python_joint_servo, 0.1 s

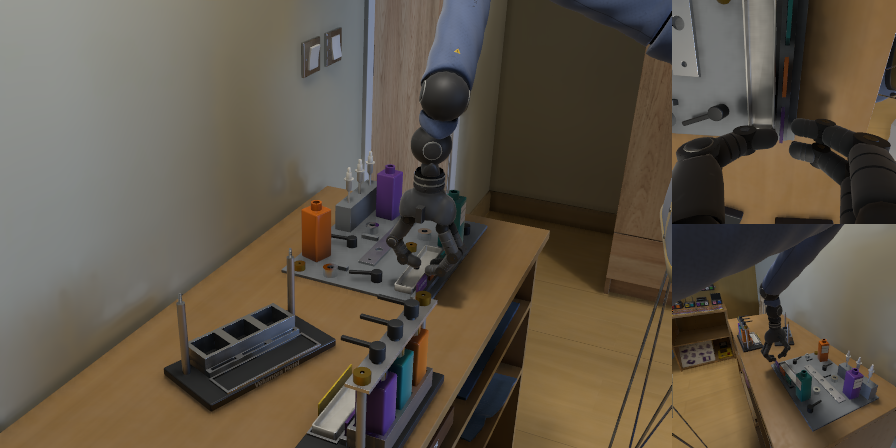R joints 114 5 -122 113 -54 12 23, 614 101 67, 0 0 -100, -99 15 0, 14, tips 0 -19 158, 15 17 160, -15 17 160. Torso joints 625. Base. Camera 366 1506 841, 27 -86 -43, -95 -30 1
arm.servo_j([1.996, 0.095, -2.136, 1.971, -0.939, 0.201, 0.400])
arm.gripper.move(0.014)
arm.move_thumb(0.000, -0.019, 0.158)
arm.move_index(0.015, 0.017, 0.160)
arm.move_middle(-0.015, 0.017, 0.160)
torso.move(0.625)
base.move(0.000, 0.000, 0.000)

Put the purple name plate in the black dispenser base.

arm.servo_j([1.987, 0.093, -2.140, 1.967, -0.938, 0.194, 0.397])
arm.move_thumb(0.000, -0.019, 0.157)
arm.move_index(0.015, 0.018, 0.160)
arm.move_middle(-0.015, 0.018, 0.160)
